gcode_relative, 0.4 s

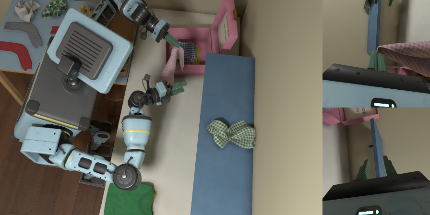R 560 82 1134, 84 52 -17, 15 8 99, 40. L 515 272 1167, 84 -45 -30, -26 15 -95, 2. Base. Camera 578 -639 2399, -7 43 -90, 99 13 -1

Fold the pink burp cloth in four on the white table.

T2 G91 G1 X0.0 Y0.0 Z0.0 A0.0 B0.0 C0.0 S0.0
